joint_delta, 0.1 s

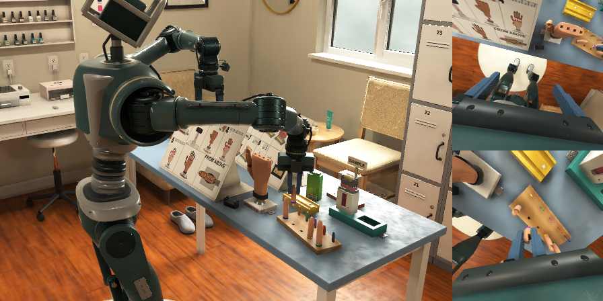R joints 94 32 -116 81 97 -68 -15, 525 -194 137, 0 -1 -100, 88 -47 0, 15. L joints 111 30 -89 118 -69 91 -79, 336 65 356, 0 0 -100, 21 -98 0, 110. Torso joints 495. Base. Camera -262 -1443 806, 38 86 -35, 92 -40 1

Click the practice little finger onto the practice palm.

R531504499507529477647485 B500500500
